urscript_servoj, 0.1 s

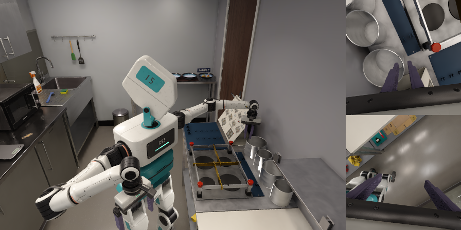R joints 112 74 -80 120 -67 113 -128, 330 -330 310, 0 0 -100, 0 -100 0, 128. L joints 88 87 -84 56 -91 93 -94, 330 719 154, 0 -1 -100, -89 -46 1, 26. Torso joints 400. Base. Camera 781 -631 1046, -58 66 -47, 75 66 -1
servoj([1.9550, 1.2869, -1.3877, 2.0978, -1.1744, 1.9787, -2.2366]) # right
rq_move(0) # right
servoj([1.5306, 1.5238, -1.4737, 0.9802, -1.5926, 1.6250, -1.6368]) # left
rq_move(203) # left
set_torso([0.400])
set_base([0.000, 0.000, 0.0000])

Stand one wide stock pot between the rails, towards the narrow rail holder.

servoj([1.5036, 1.5217, -1.4862, 0.9433, -1.5822, 1.5839, -1.6454]) # left
set_base([0.000, 0.000, -0.0002])
